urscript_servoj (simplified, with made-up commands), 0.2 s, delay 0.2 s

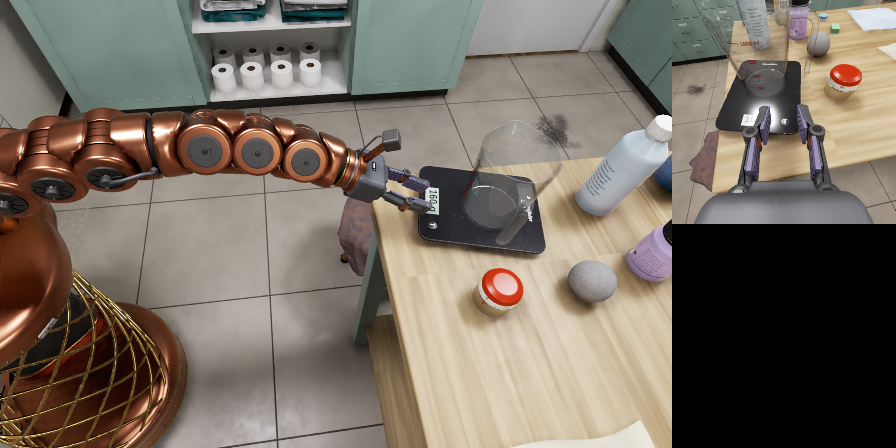R joints -61 21 5 7 149 -9 30, 642 706 113, 70 58 -43, 64 -77 0, 35. Torso joints 534. Camera 799 278 673, -34 43 -84, 75 66 3
servoj([-1.0663, 0.3654, 0.0829, 0.1253, 2.5942, -0.1561, 0.5285])
rq_move(163)
set_torso([0.534])

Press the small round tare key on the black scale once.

servoj([-1.0839, 0.2898, 0.0826, 0.2026, 2.3946, -0.1445, 0.7250])
rq_move(10)
